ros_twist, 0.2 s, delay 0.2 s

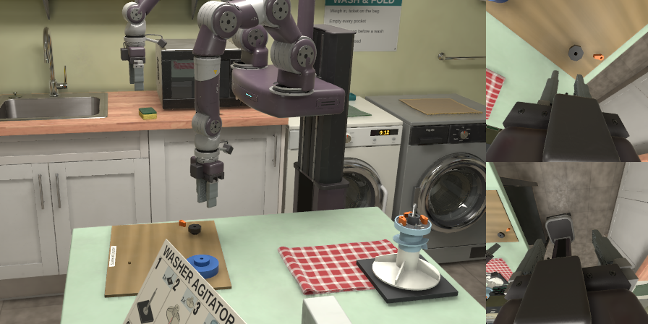R 459 -167 356, 0 -1 -100, 0 -100 1, 94. L 339 270 108, 0 0 -100, 37 -93 0, 33. Base. Camera 734 1714 761, -31 -89 -34, -95 32 2

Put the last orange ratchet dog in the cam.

right_twist: {linear: {x: -0.001, y: -0.002, z: 0.000}, angular: {x: 0.00, y: 0.00, z: 0.00}}
right_gripper: {position: 0.094}
left_twist: {linear: {x: 0.086, y: -0.095, z: -0.082}, angular: {x: 0.00, y: 0.03, z: 0.09}}
left_gripper: {position: 0.033}
cmd_vel: {linear: {x: 0.000, y: 0.000}, angular: {z: 0.00}}
